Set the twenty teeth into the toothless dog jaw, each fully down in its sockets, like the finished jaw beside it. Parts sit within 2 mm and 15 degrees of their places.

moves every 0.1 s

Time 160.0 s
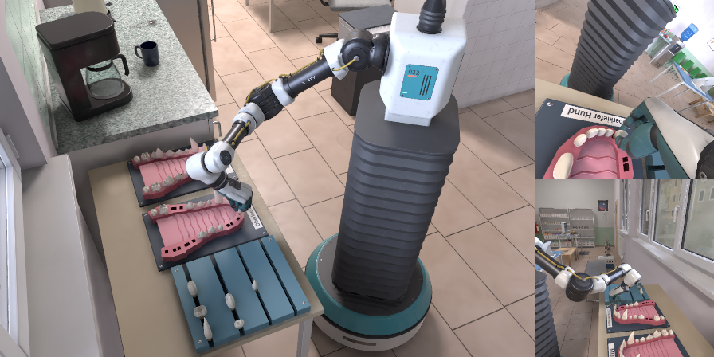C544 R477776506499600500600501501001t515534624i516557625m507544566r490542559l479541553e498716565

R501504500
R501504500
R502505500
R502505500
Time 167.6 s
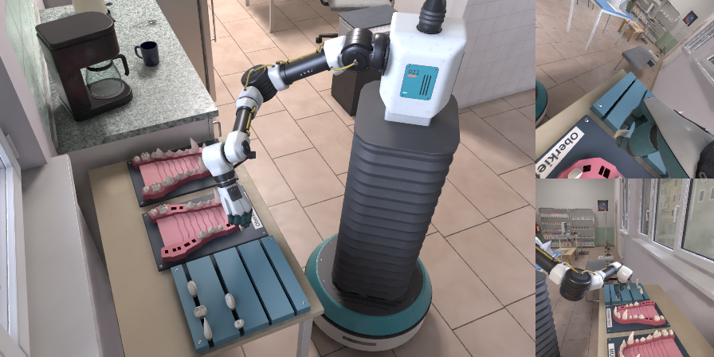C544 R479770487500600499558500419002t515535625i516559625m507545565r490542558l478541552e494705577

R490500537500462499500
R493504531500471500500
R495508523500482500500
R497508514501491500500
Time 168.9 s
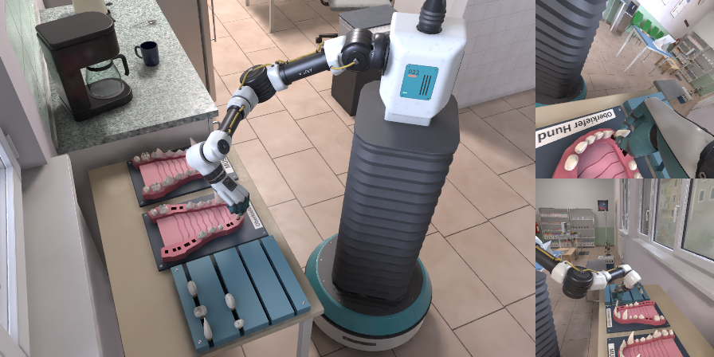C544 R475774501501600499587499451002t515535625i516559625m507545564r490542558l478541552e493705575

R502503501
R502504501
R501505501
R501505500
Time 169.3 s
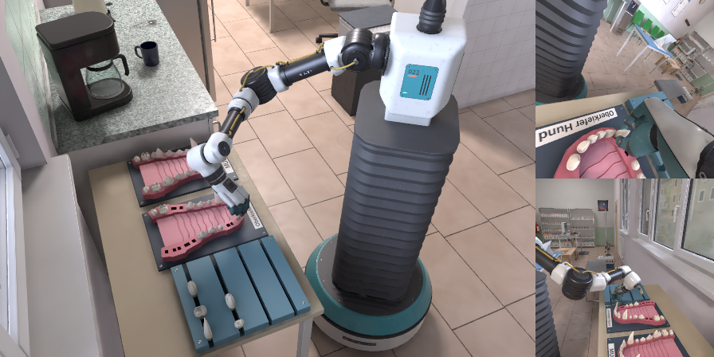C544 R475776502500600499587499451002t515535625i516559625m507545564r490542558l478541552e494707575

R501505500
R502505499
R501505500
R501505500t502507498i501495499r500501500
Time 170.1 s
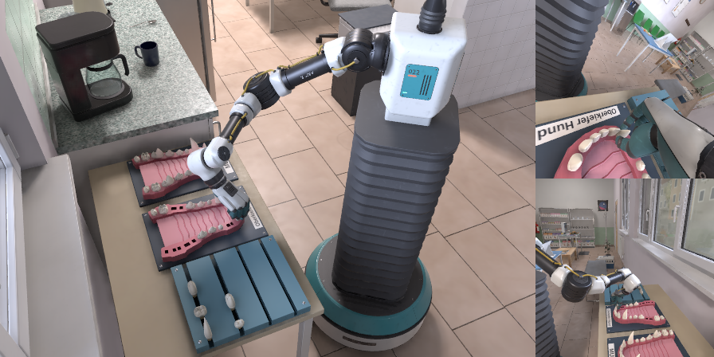C544 R475780502500600499587499451002t515534624i516559626m507544567r490542560l479540554e496711574

Rt501507498r500500501l500500501
Rt501508498i501495498
Rt500504499i500497499
Rt500501500i500499500m500500499r500500499l500500499
R502499500t500498500i500502500
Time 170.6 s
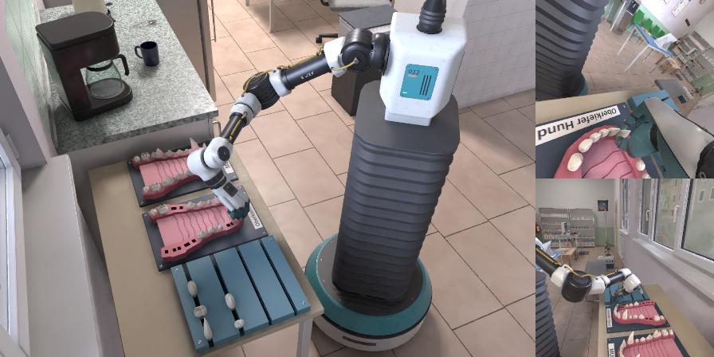C544 R475780502500600499587499451003t515534625i516560626m507544567r490542560l478540554e496711574

R502498500t500496500i499504500
R501496500t500496500i499504500
R501494500
R501487500i500502500m500500502r500500502l501499502
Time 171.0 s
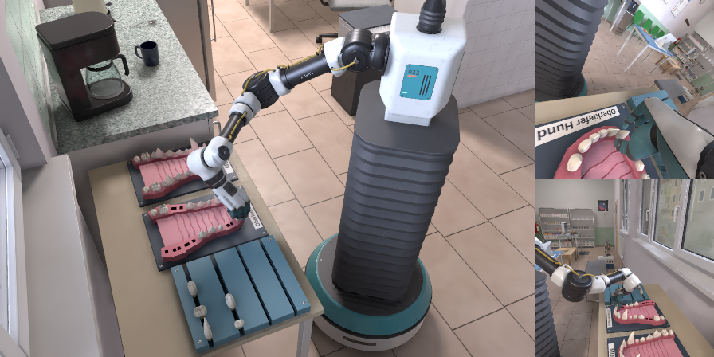C544 R475779502500600499587499451009t515530625i515564626m507544566r490542559l478540554e496710574

R501474501i500501500r500500503l501499504
R501461501r500500504
R501452501m499500502l500500504
R502458500r500500502l500500502
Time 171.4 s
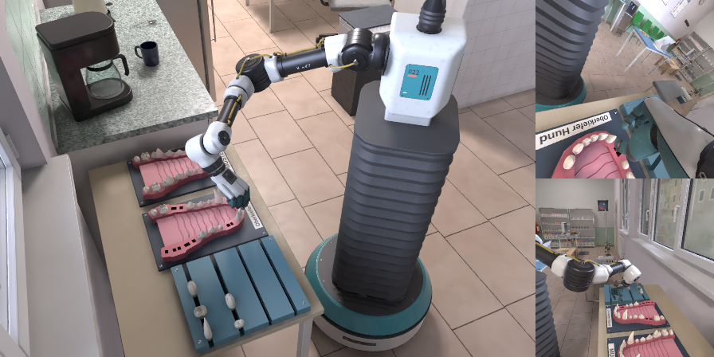C544 R475765502500600499587500451010t515529625i515565626m506544569r490541564l479539558e490697577

R502475500m500500502r500500502
R502491500m500500502l500500501
Rm500500502r500499501
Rm500500502r500499501
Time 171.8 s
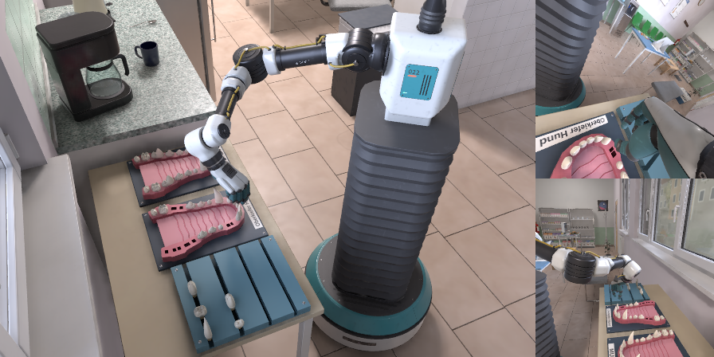C544 R476761502500600499587500451010t515529625i515565626m506544571r490541565l478539560e488689578

Rm500500502
Rm500500502 B506497494
Rm500500502 B516490483
B528482469
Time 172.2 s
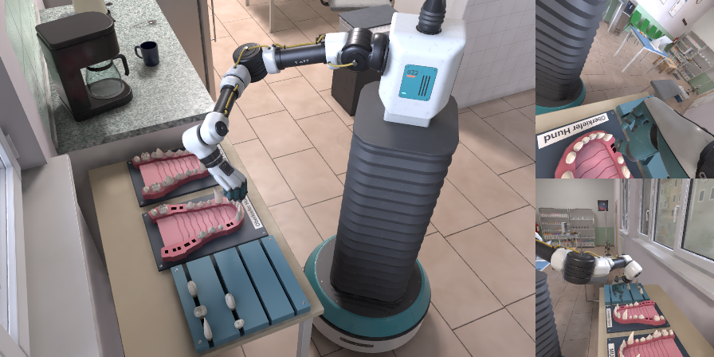C544 R472760504500600499586500448010t515529625i515565626m507544574r490540566l478539560e486689578

B536476460
B540474455
B540474456
B534478462
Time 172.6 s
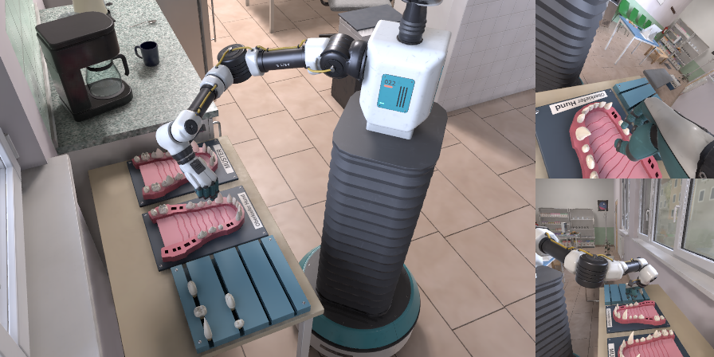C544 R450762507501600499578499438010t515529625i515565626m507544574r490540566l478539560e476690581

B525484472
B513492485
hold
hold
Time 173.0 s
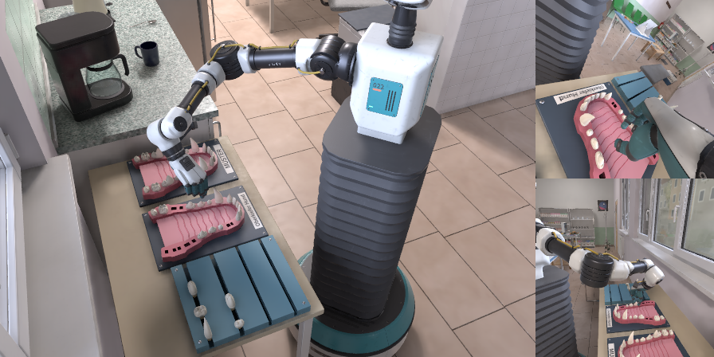C544 R445761510500600499576499435010t515529625i515565626m507544574r490540566l478539560e471687583

hold
hold
hold
hold
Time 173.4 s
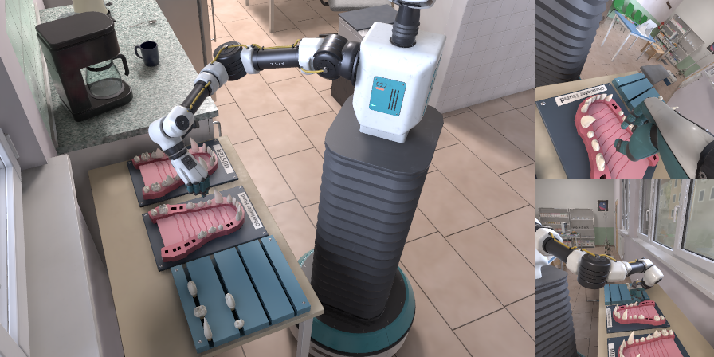C544 R445761510500600499576499435010t515529625i515565626m507544574r490540566l478539560e472689583

hold
hold
hold
R506492490500506500500t500494500i500506500
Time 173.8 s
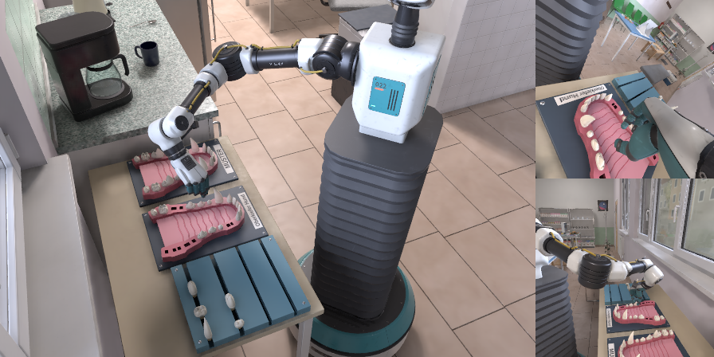C544 R445761510500600499576499435010t515529625i515565626m507544574r490540566l478539560e472689582

R509488478500513500500
R514489463500522500500
R517494455500529500500
R519497450499533500500
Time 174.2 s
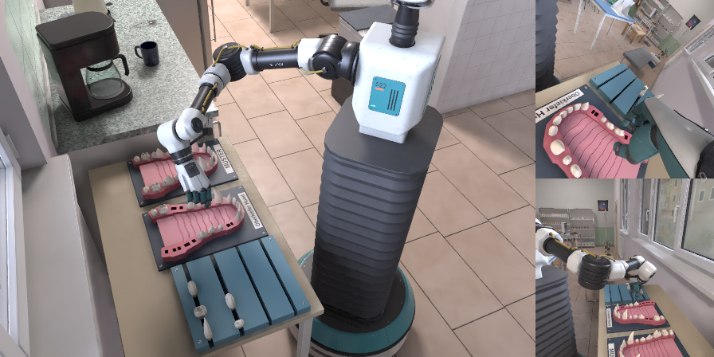C544 R450758496500600500552500415019t515524625i515570626m507544574r490540566l478539560e472690582

R518498451499533500500t500499500
R518498451499533500500
R518498450499534500500
R517498450499533500500
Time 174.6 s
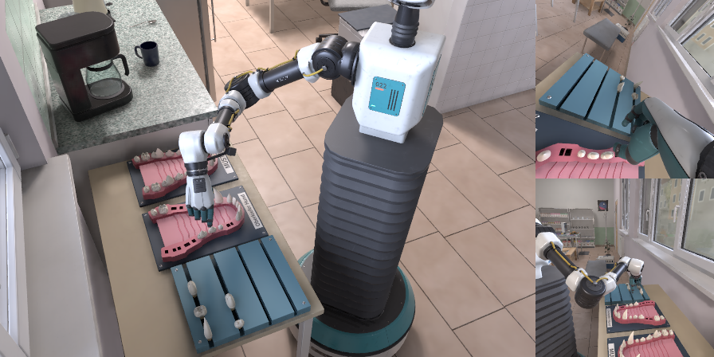C544 R456758477500600499512499401019t515523625i515570626m507544574r490540566l478539560e480713576

R517498450499533501500
R517499452500532501500
R517499454500531501500
R517499453500532500500
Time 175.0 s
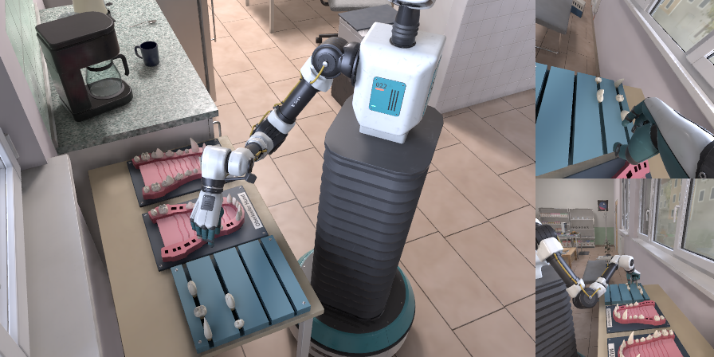C544 R462758459500600498470498405019t515523625i515570626m507544574r490540566l478539560e501739551

R518499451501534500500
R519501448501537500500
R521505444501539500500
R522513444501540500500
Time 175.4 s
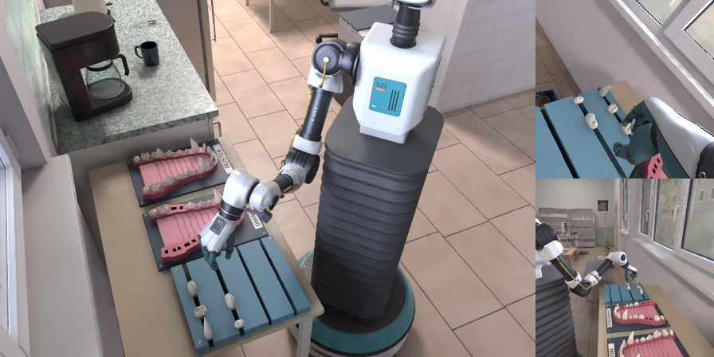C544 R468759439501600499428499430019t515523625i515570626m507544574r490540566l478539560e525743519

R521523449501539501500
R517530461501533501500
R510531478500520501500
R505525492500509501500
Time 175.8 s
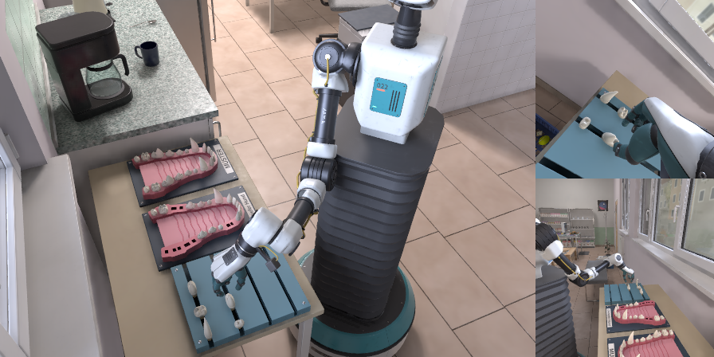C544 R473770425500600499408499461019t515523625i515571626m507544574r490540566l478539560e537736503

R502515499
R502506500
R502501500
hold
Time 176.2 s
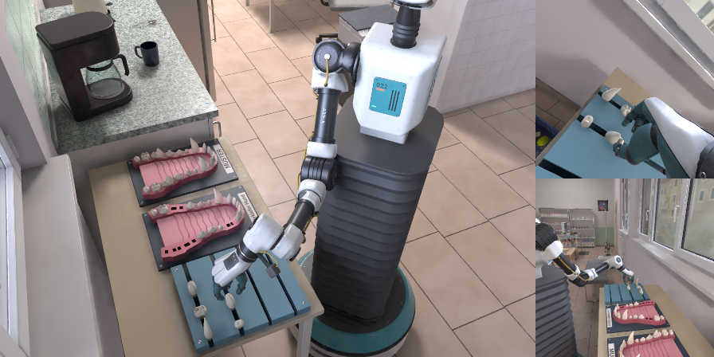C544 R473773425499600500407499463019t515523625i515571626m507544574r490540566l478539560e537736503

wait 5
R501498501
hold
hold
R501507501500501500500t500504499i500497499
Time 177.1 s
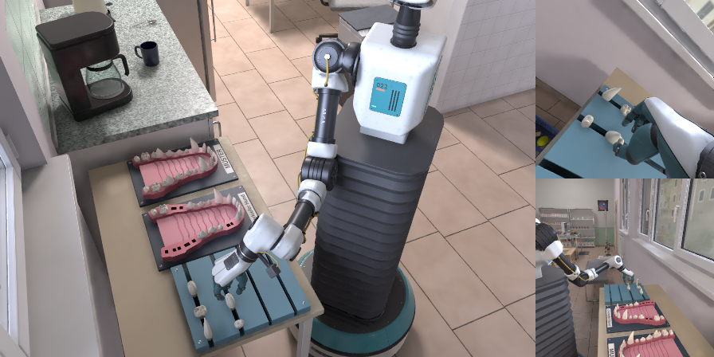C544 R473773425499600500407499462019t515523625i515570626m507544574r490540566l478539560e537736503

R500515501t501508498i501492498m500500498r500500498l501500498
R500518501t500503500i500498500m499500500r500499500l501500500
R501513500t500505499i500496499m500500498r500500499l501500499
R501507500t500501501i499499501m500500501r500500501l500500501
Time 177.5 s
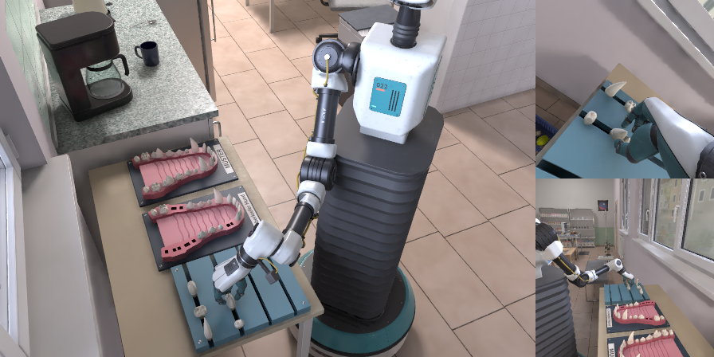C544 R473780425499600500407499463010t515529624i516565624m506544573r490540565l479539559e537736504

Rt500502501i499498501
R501500500t500502501i500498501
Rt500504500i501495500
Rt500505500i501494500
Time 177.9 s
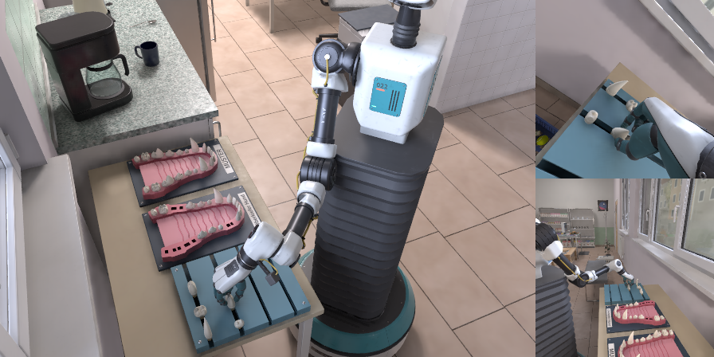C544 R473781425499600500407499463007t515531625i516562626m506544574r490540566l479539560e537736504

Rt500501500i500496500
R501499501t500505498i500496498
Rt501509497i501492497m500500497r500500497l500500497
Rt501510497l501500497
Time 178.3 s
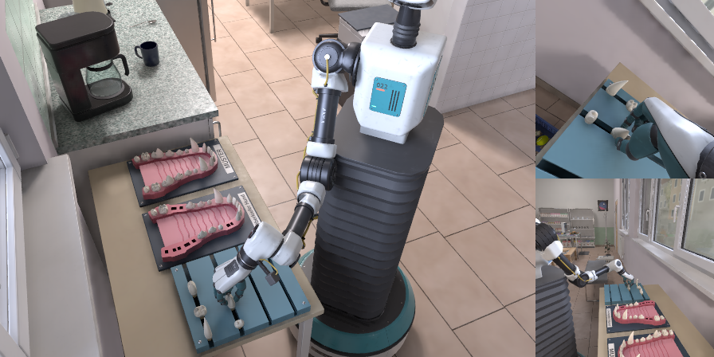C544 R473781425499600500407499463005t515532624i515561625m506544572r490540564l478539558e537736504

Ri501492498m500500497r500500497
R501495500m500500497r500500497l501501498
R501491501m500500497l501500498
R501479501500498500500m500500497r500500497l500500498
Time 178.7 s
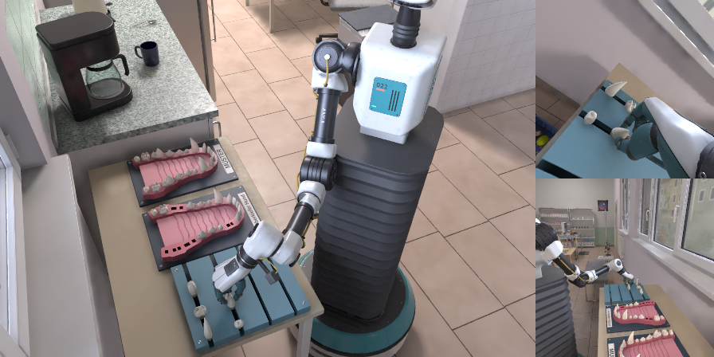C544 R473779426499600500407499463005t515532624i515561626m507544569r490540561l479540555e537736504

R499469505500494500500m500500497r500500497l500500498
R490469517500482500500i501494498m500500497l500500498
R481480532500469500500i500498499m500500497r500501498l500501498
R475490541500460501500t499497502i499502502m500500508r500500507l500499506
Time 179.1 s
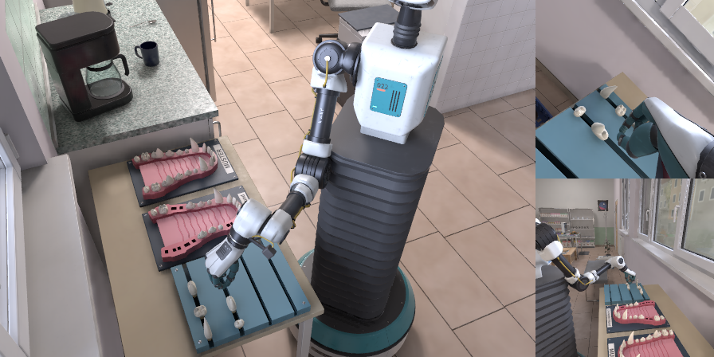C544 R468770433500600499421499439000t516540622i517553623m507544565r490540558l479540553e533740510

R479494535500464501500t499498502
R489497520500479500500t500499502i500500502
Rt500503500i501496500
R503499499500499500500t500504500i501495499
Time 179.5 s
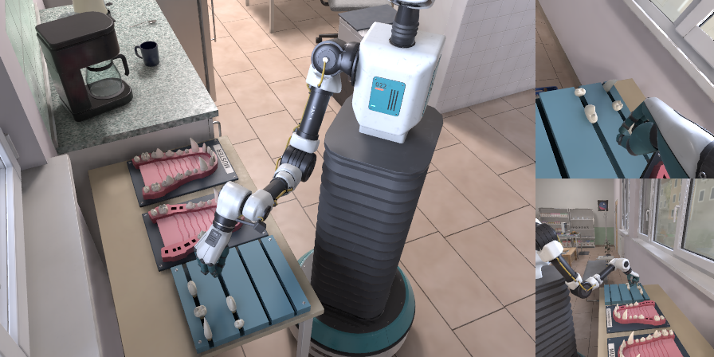C544 R464769440500600499439499421000t515539624i517553626m507544574r490540566l479539559e523743522

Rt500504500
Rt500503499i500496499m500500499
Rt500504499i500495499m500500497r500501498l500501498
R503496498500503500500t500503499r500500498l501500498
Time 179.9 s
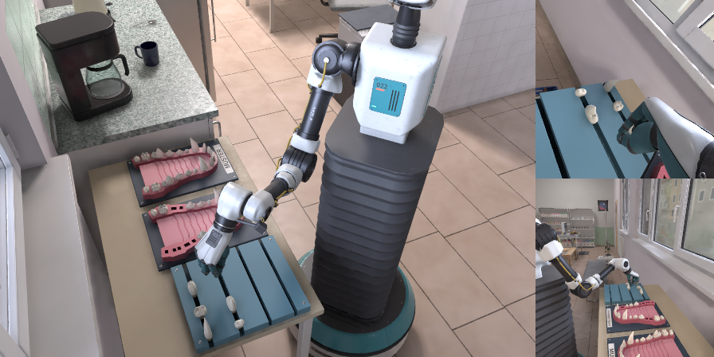C544 R464769440499600499439499421000t515540624i516552626m507544572r490540564l478539558e523743522

R508491489500510500500t500497500i500503500m500499499r500500499
R516488476500520500500t500488500i498516501m500499502r500500501l500500501
R523493463500531500500t500484500i498521501r500500502l500500502
R526502459500535500500t500486500i499514499
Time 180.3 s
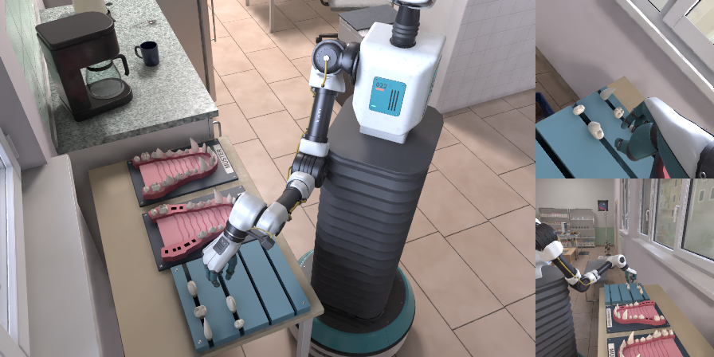C544 R469767430500600499418499442013t515528625i515568627m507543574r490540565l479539559e531740511

R521512469500528501500i500506499
R511517484500518501500
R504515495499510501500
R501507499499505500500
